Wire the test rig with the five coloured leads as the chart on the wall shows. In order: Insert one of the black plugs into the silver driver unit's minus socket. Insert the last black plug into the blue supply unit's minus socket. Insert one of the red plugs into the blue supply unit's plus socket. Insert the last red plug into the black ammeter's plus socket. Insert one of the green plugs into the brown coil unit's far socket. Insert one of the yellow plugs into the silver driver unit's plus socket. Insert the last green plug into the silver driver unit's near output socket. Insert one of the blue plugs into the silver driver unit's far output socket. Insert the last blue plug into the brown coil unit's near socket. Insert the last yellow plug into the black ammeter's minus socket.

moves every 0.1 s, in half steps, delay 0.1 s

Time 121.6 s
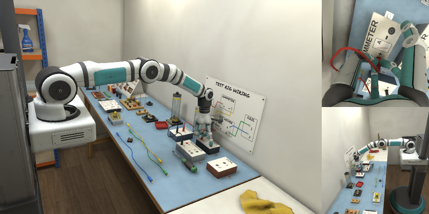C521 R572652536509599494401509507003t500498632i589471645m515510629r493505631l412471645e487551487

hold
Rm491498496
Rt500512488i501500500m492497496l499500500
Rt500506492i507498497m493498498r507494493l494498497
Rt500494498i513496492m495501501r501503498l483495490
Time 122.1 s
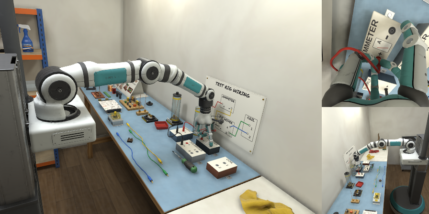C521 R572652536508600496401508506003t500498632i589471645m515510629r493505632l411471645e488552486

Rt500485501i517495490m496504504r497509501l483494489
Rt500484502i515495490r497509502l482494488
Rt500486503i513496490m496505504r497510503l486496489
Rt500490501i506498495r499508502l489497491
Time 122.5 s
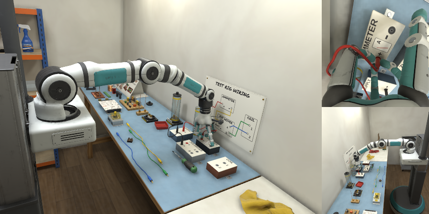C521 R571653536507600495400508507017t500484632i607465634m513513632r490511632l392464633e488552486

Ri504499496m497503501r500503500l493498494
R500494497i502499498m498501500r501500500l495499494
R492482496t500499500m499500499l496499496
R486470496m501499499r500499500
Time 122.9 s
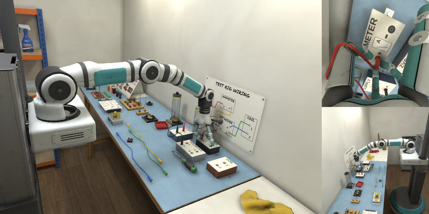C521 R571653536507600495401508507024t500478632i612463630m510516634r489516633l386463628e488552486

R489474496t500501501l497500498
Rl499501500
Rt500502501l500502501
Rt500501500m499498500r501498500l502501502
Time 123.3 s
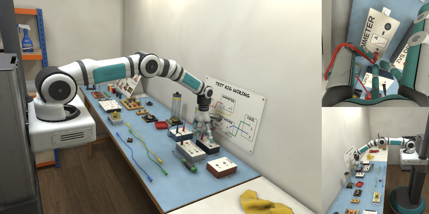C521 R569649536508600495401508507022t500479633i613463629m511515633r489515633l384462626e487545486

Rt500505500m497496500r503495500l503501503
Rt500506500m497496500
Rm497495500r503495500
Rt500506499m497495499r503495499
